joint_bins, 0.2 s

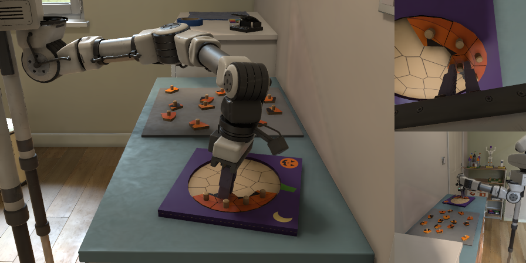R joints 23 99 96 66 72 94 -50, 576 -509 815, -12 9 -99, -62 -79 0, 15. Torso joints 506. Base. Camera 342 -1174 1229, 24 89 -38, 96 -26 -1

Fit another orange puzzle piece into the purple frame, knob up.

128 128 128 128 128 128 128 50 128 128 128 128
